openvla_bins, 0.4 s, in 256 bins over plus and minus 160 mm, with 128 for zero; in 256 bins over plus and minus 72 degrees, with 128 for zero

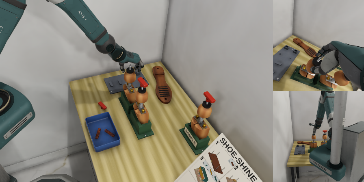R -31 -101 1073, -10 52 85, 97 -16 21, 42, tips 15 18 124, 21 76 125, 4 76 125. Base. Camera 1687, 4 -72 -69

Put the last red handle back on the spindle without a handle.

130 136 103 122 127 128 112 128 128 128 128 128 128 128 128 128 128 128 128
